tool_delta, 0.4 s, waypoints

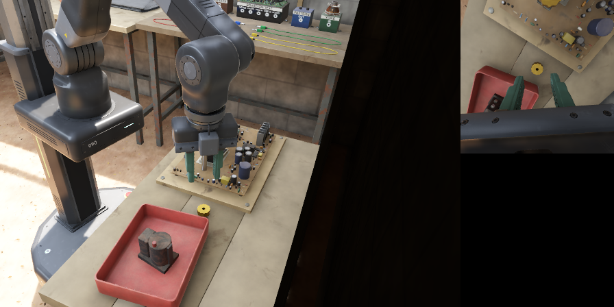R -27 433 516, 0 100 1, 97 0 26, 40. Camera 1375, 3 59 80, 100 -6 0

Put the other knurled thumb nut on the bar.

R489498546501499434500
